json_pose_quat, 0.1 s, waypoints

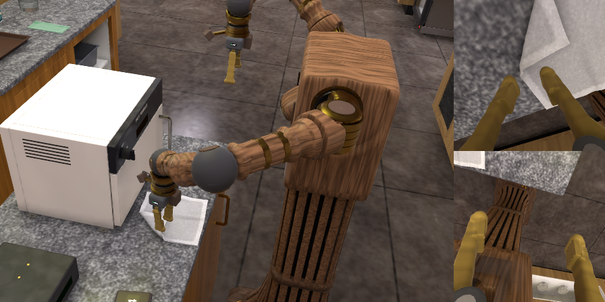R 340 -98 374, 0 0 -100, 0 -100 0, 100. L 445 266 62, 0 0 -100, -21 -98 0, 29. Camera 158 1184 1007, 11 -80 -58, -98 -19 8
{"right": {"position": [0.340, -0.098, 0.374], "rotation": [0.002, 1.000, 0.000, -0.001], "gripper": 0.100}, "left": {"position": [0.445, 0.266, 0.062], "rotation": [0.001, 0.994, -0.106, -0.001], "gripper": 0.029}}

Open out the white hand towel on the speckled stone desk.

{"right": {"position": [0.341, -0.098, 0.374], "rotation": [0.001, 1.000, 0.000, 0.000]}, "left": {"position": [0.455, 0.241, 0.053], "rotation": [0.001, 0.901, -0.433, 0.000]}}
